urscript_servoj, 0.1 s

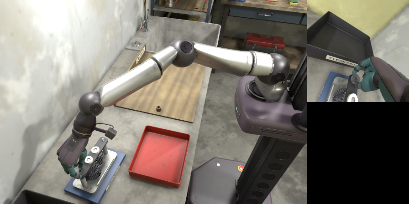R joints -14 78 57 39 -39 45 -28, 669 439 991, 0 0 -100, 42 91 0, 5, tips 2 32 125, 28 59 125, 7 45 69, -10 41 62, -22 41 56. Torso joints 773. Base. Camera 357 810 1697, 13 -72 -68, -98 -20 1
servoj([-0.2358, 1.3590, 0.9866, 0.6819, -0.6861, 0.7915, -0.4820])
rq_move(243)
set_thumb([0.002, 0.032, 0.125])
set_index([0.028, 0.059, 0.125])
set_middle([0.007, 0.045, 0.069])
set_ring([-0.010, 0.041, 0.062])
set_little([-0.022, 0.041, 0.056])
set_torso([0.773])
set_base([0.000, 0.000, 0.0000])

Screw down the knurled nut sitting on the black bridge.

servoj([-0.2360, 1.3591, 0.9856, 0.6831, -0.6867, 0.7909, -0.4806])
rq_move(255)
set_thumb([0.014, 0.041, 0.123])
set_index([0.022, 0.051, 0.121])
set_little([-0.021, 0.041, 0.055])
set_base([0.000, 0.000, 0.0001])
